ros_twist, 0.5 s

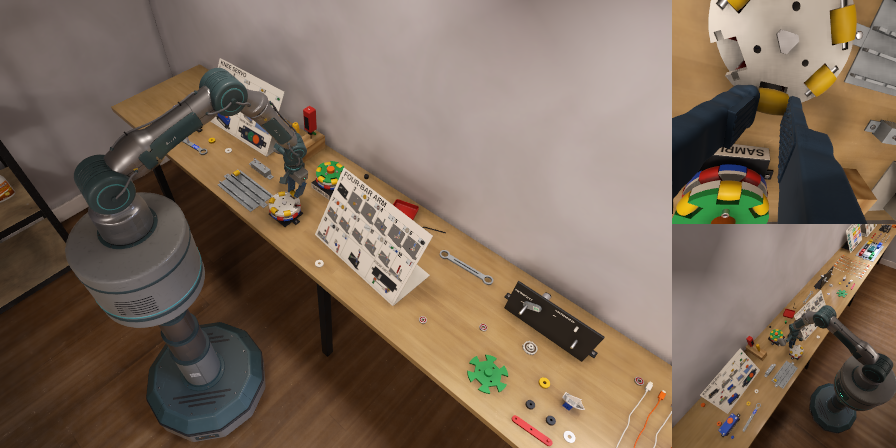R 359 -506 917, 14 9 -99, 79 59 17, 23. Base. Camera -943 -486 2235, 64 -9 -77, -16 -99 -1

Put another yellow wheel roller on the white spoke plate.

twist: {linear: {x: 0.004, y: 0.001, z: -0.029}, angular: {x: 0.00, y: 0.00, z: 0.01}}
gripper: {position: 0.015}
cmd_vel: {linear: {x: 0.000, y: 0.000}, angular: {z: 0.000}}
